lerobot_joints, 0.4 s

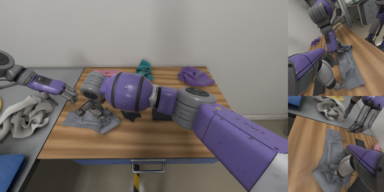R joints 89 -7 -82 76 53 -76 23, 427 191 833, -16 -26 -95, 51 80 -31, 0, tips 15 38 125, 22 53 126, 4 51 125, -13 47 122. L joints 86 71 -66 84 118 -75 -80, 463 346 902, 0 0 -100, -10 100 0, 57, tips 15 -11 125, 21 -82 125, 4 -83 125, -13 -83 121. Torso joints 425. Base. Head 0 50. Camera 166 0 1302, 64 0 -77, 0 -100 0
{"right_j1.pos": 88.7, "right_j2.pos": -6.5, "right_j3.pos": -81.9, "right_j4.pos": 75.9, "right_j5.pos": 52.8, "right_j6.pos": -75.8, "right_j7.pos": 22.8, "right_grip.pos": 0, "right_thumb_x.pos": 15.3, "right_thumb_y.pos": 37.5, "right_thumb_z.pos": 124.6, "right_index_x.pos": 21.5, "right_index_y.pos": 52.5, "right_index_z.pos": 126.3, "right_middle_x.pos": 3.7, "right_middle_y.pos": 51.4, "right_middle_z.pos": 124.9, "right_ring_x.pos": -12.5, "right_ring_y.pos": 47.4, "right_ring_z.pos": 121.9, "left_j1.pos": 86.0, "left_j2.pos": 70.9, "left_j3.pos": -66.3, "left_j4.pos": 83.6, "left_j5.pos": 117.8, "left_j6.pos": -74.8, "left_j7.pos": -80.3, "left_grip.pos": 59, "left_thumb_x.pos": 14.8, "left_thumb_y.pos": -10.9, "left_thumb_z.pos": 124.6, "left_index_x.pos": 20.6, "left_index_y.pos": -82.3, "left_index_z.pos": 124.9, "left_middle_x.pos": 4.3, "left_middle_y.pos": -82.8, "left_middle_z.pos": 125.0, "left_ring_x.pos": -12.5, "left_ring_y.pos": -82.9, "left_ring_z.pos": 121.3, "t1.pos": 424.9, "forward.pos": 0.0, "left.pos": 0.0, "turn_left.pos": 0.0, "pan.pos": -0.1, "tilt.pos": 49.9}

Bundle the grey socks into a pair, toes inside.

{"right_j1.pos": 89.6, "right_j2.pos": -6.4, "right_j3.pos": -83.3, "right_j4.pos": 75.7, "right_j5.pos": 54.0, "right_j6.pos": -74.7, "right_j7.pos": 23.4, "right_grip.pos": 32, "right_thumb_x.pos": 15.4, "right_thumb_y.pos": 22.1, "right_thumb_z.pos": 124.8, "right_index_x.pos": 20.7, "right_index_y.pos": 71.1, "right_index_z.pos": 126.2, "right_middle_x.pos": 4.1, "right_middle_y.pos": 71.3, "right_middle_z.pos": 125.3, "right_ring_x.pos": -13.5, "right_ring_y.pos": 69.1, "right_ring_z.pos": 122.4, "left_j1.pos": 85.9, "left_j2.pos": 70.8, "left_j3.pos": -66.4, "left_j4.pos": 83.5, "left_j5.pos": 117.7, "left_j6.pos": -74.7, "left_j7.pos": -80.4, "left_grip.pos": 59, "left_thumb_x.pos": 15.0, "left_thumb_y.pos": -10.3, "left_thumb_z.pos": 124.2, "left_index_x.pos": 20.5, "left_index_y.pos": -82.3, "left_index_z.pos": 124.9, "left_middle_x.pos": 4.3, "left_middle_y.pos": -82.9, "left_middle_z.pos": 125.3, "left_ring_x.pos": -12.3, "left_ring_y.pos": -82.7, "left_ring_z.pos": 122.1, "t1.pos": 425.8, "forward.pos": -0.3, "left.pos": 0.2, "turn_left.pos": 0.0, "pan.pos": -0.1, "tilt.pos": 49.8}
